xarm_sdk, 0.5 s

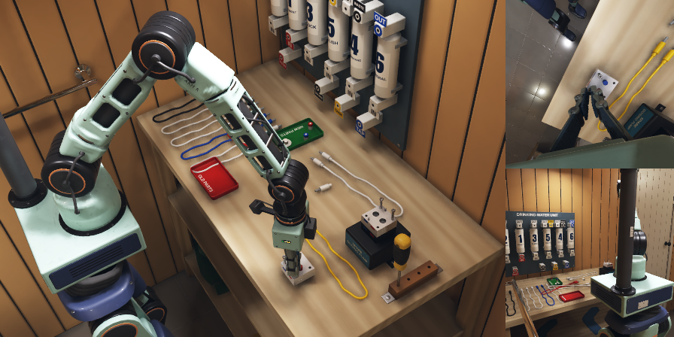R 370 -282 921, 0 1 -100, 71 70 1, 7. Base. Camera -32 -977 2037, 31 64 -70, 86 -50 -9
arm.set_servo_cartesian([369.9, -281.7, 920.5, 179.7, -0.3, 134.8])
arm.set_gripper_position(45)
base.move(0.0, 0.0, 0.0)

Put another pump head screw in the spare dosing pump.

arm.set_servo_cartesian([388.3, -284.1, 1022.5, 179.7, -0.3, 134.8])
arm.set_gripper_position(0)
base.move(0.0, -0.2, 0.0)
